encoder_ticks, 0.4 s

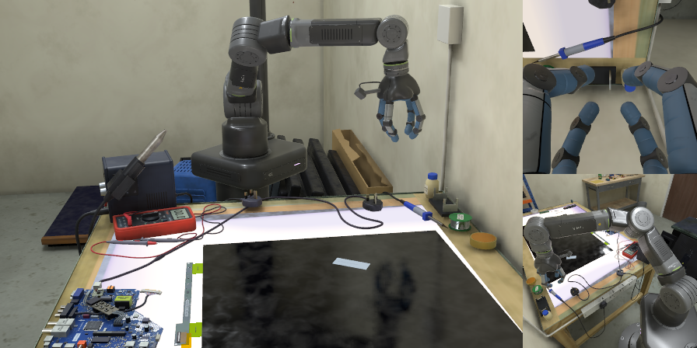R joints -131 -51 -99 79 132 -84 117, 574 -7 195, 9 9 -99, 0 100 9, 44, tips 0 -31 147, 28 0 147, 0 28 147, -28 0 147. Camera 1369 -1386 617, -64 70 -32, 74 67 -3
557,1473,927,2945,3554,1092,3377,44,0,-31,147,28,0,147,0,28,147,-28,0,147

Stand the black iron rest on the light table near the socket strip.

523,1429,902,2912,3528,1128,3368,29,0,-27,146,22,0,144,0,22,144,-22,0,144
